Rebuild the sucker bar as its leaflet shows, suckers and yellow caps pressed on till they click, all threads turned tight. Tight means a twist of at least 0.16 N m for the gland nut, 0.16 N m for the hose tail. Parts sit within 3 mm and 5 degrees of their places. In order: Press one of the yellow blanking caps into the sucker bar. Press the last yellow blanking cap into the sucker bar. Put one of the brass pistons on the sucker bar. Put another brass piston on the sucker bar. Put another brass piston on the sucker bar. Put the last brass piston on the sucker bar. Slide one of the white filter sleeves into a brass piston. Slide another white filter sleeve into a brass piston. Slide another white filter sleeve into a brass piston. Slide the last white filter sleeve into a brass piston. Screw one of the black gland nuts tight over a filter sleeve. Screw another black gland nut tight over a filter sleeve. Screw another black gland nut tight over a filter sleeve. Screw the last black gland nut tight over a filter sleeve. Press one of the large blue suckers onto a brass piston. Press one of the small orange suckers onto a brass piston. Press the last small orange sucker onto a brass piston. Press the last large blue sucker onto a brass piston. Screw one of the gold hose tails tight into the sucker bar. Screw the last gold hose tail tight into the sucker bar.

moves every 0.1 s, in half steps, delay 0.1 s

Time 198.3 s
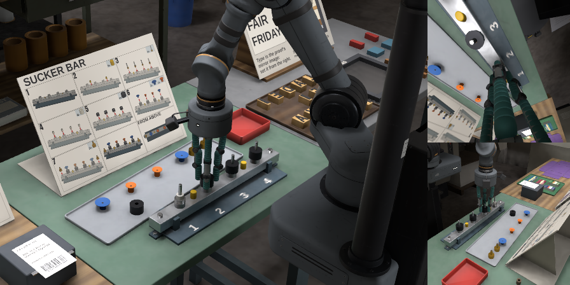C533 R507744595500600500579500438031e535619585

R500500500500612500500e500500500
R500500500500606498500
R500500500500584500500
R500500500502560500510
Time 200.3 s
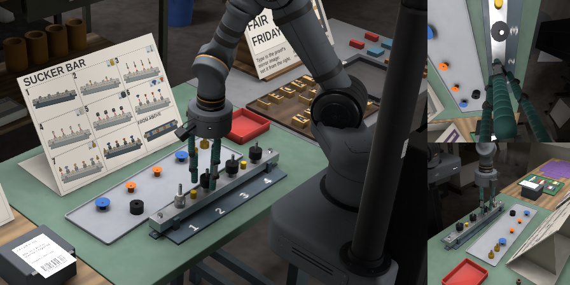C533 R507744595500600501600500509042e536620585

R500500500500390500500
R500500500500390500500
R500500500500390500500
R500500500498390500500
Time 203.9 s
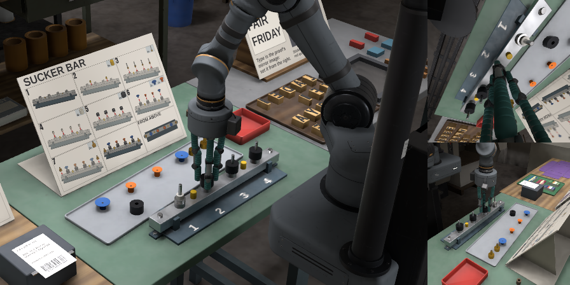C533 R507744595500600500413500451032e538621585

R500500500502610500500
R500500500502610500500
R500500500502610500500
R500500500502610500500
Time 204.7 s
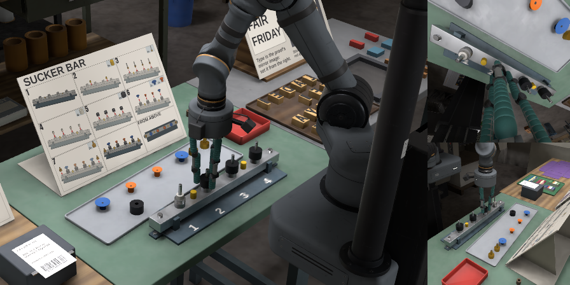C533 R508745595499600500457500590031e537620586

R500500500500610498500e500502500
R500500500500610498500
R500500500500610498500
R500500500500612498500
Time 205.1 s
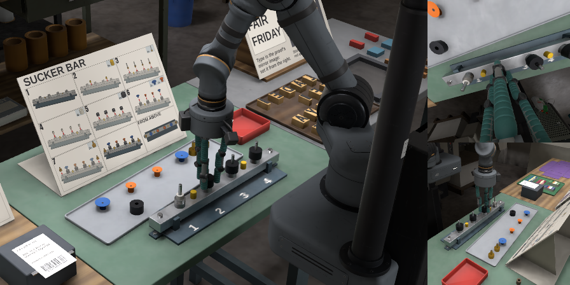C533 R508745595499600500537501593031e537620585

R500500500500612498500
R500500500500612498500
R500500500500610498500
R500500500500610498500
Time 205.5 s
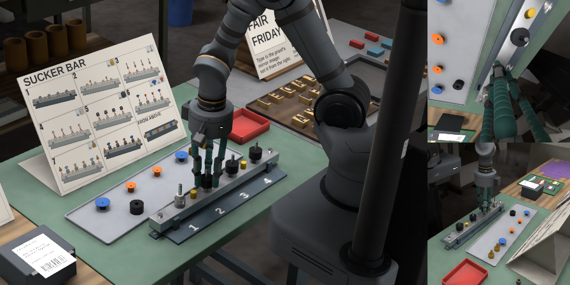C533 R508745595499600500589501545031e536620585

R500500500498610498500
R500500500498612500500e504500503
R500500500500610500500
R500500500500610500500
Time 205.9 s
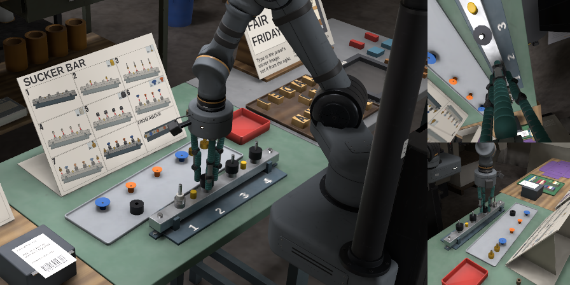C533 R507745595500600501589501455031e536620585

R500500500498612500500
R500500500500610500500
R500500500500606500500
R500500500500584500500
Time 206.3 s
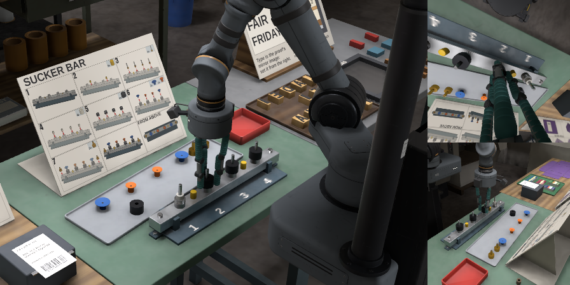C533 R507745595500600501528501404031e535619585

R500500500500558500510
R500500500500532500500
hold
hold
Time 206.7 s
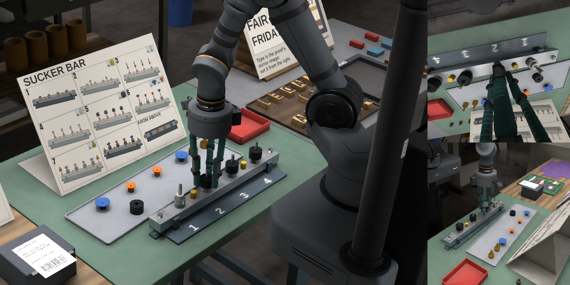C533 R507745595500600500482500402033e534619585

R500500500500494500500
R500500500500468500500
R500500500498438500500
R500500500498414500500
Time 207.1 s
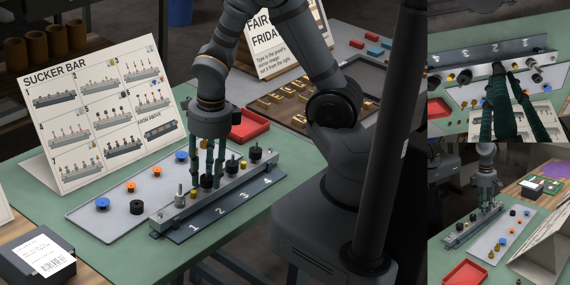C533 R507745595500600500490500401042e534619585

R500500500500402500500
R500500500500396500500
R500500500500394500500
R500500500500394500500
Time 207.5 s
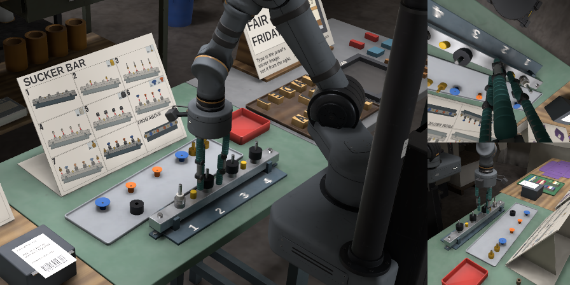C533 R507745595500600500557500418042e534619585

R500500502498394500500e514502503
R500498500498394500500
R502500500498394500500
R500500500498394500500
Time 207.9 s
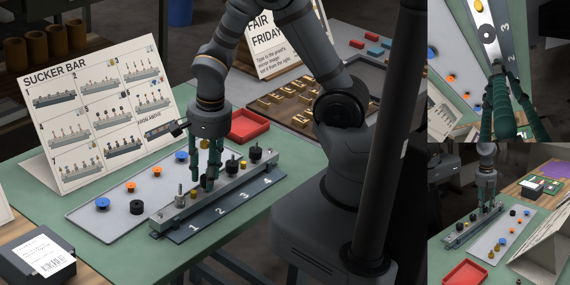C533 R507745595500600500598500482042e536620585

R498500500498394500500
R500500500500394502500
R502500500500394502500
R502500500500394500500
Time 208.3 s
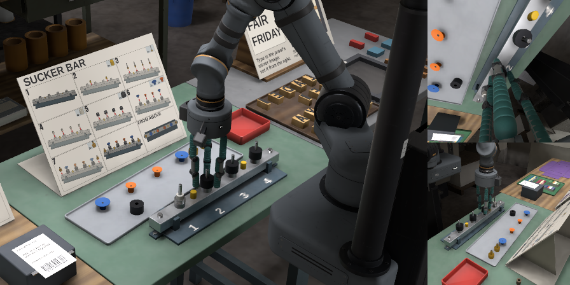C533 R507745595500600500582500558042e536620585

R498500500500394498500
R498500500500394498500
R500500500498394500500
R502500500498394500500
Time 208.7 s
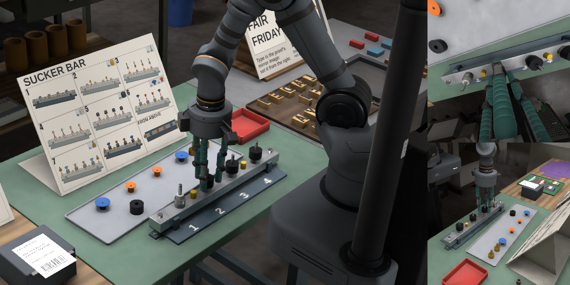C533 R507745595500600501515499599042e537620585

R500500500500396500500
R498500500500396500500
R500500500500394500500
R500500500500394500500
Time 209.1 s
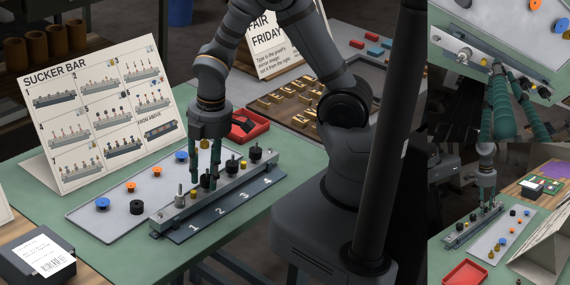C533 R507745595500600500441500580042e537621585

R500500500498394500500
R500500500498394500500
R500500500500398500500
R500500500500418500500
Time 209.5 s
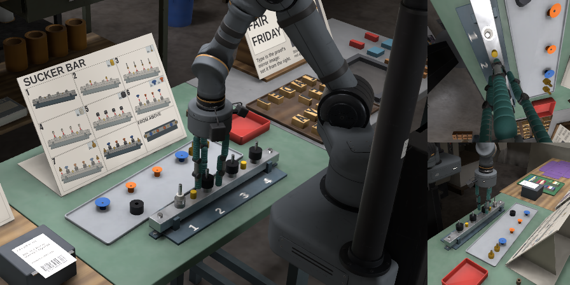C533 R507745595500600500401500514042e537621586

R500500500500442500500
R500500502500470500500
hold
R500500500
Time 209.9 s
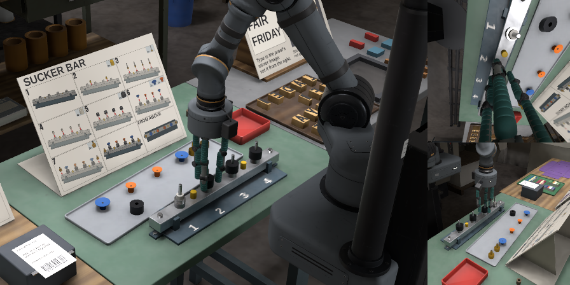C533 R507745595500600500405500469042e537621586

R500500500500502500481
hold
R500500500
hold
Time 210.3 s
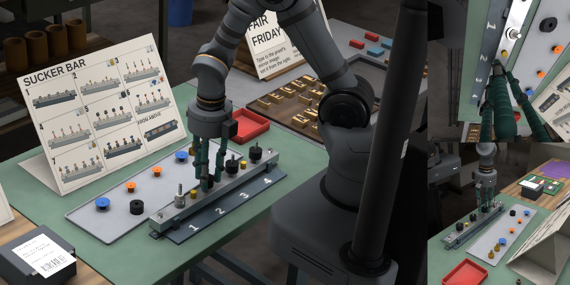C533 R507745595500600500405500469034e537621586

hold
hold
hold
hold
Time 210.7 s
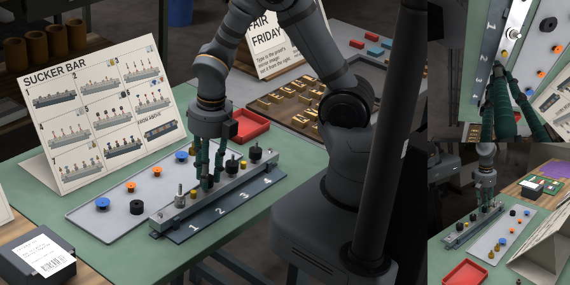C533 R508745595500600500405500469032e537621586

hold
hold
R500500500502530500500
R500500500502564500500e502506498
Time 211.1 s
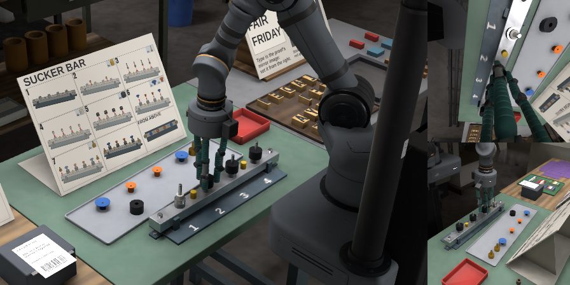C533 R508745595500600500404500472031e537621586

R500500500500590498500
R500500500500602498500
R500500500500608498500
R500500500500610498500
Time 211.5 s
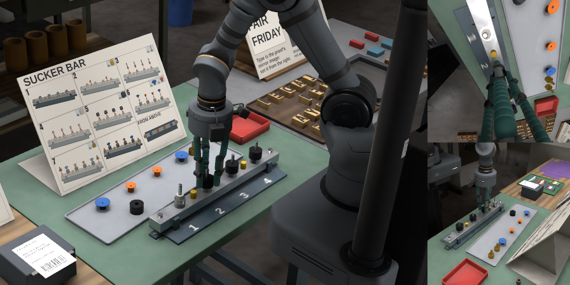C533 R508745595500600500404500529031e538621586

R500500500500608498500
R500500500500608498500
R500500500500608498500
R500500502500610498500
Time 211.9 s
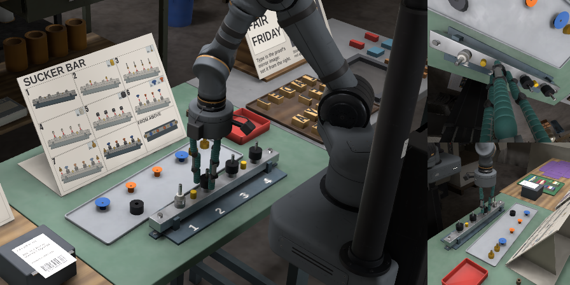C533 R508745595499600500455500589031e537621585

R500500502500610498500
R500500502500606500500
R500500502500586500500
R500500500498562500500
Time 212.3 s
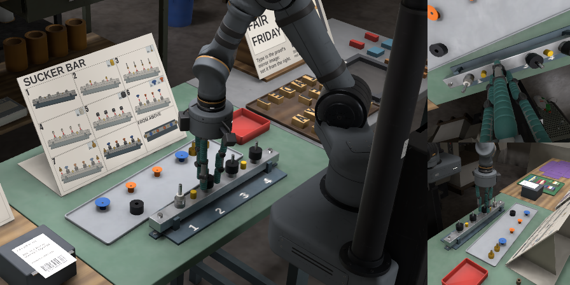C533 R507745595500600501537500593033e536620585

R500500500498544500500
hold
hold
R500500500502504500510
